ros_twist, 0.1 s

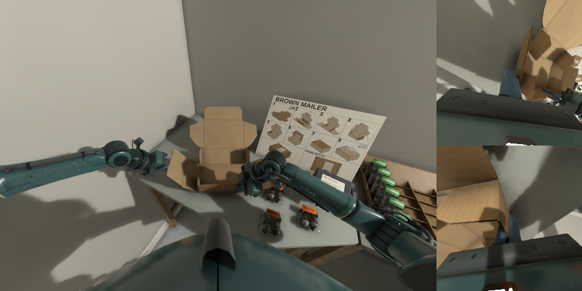R 419 -77 38, 12 42 -90, -99 -2 -14, 3. L 477 191 93, 38 -45 -81, 2 -87 49, 0. Base. Head 0 43. Camera 112 0 561, 73 0 -68, 0 -100 0

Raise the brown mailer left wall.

right_twist: {linear: {x: 0.000, y: 0.007, z: 0.000}, angular: {x: 0.00, y: 0.00, z: 0.00}}
right_gripper: {position: 0.000}
left_twist: {linear: {x: 0.011, y: -0.202, z: 0.123}, angular: {x: 0.82, y: 0.04, z: -0.04}}
left_gripper: {position: 0.000}
cmd_vel: {linear: {x: 0.000, y: 0.000}, angular: {z: 0.00}}
head: {pan: 0.00, tilt: 0.00}
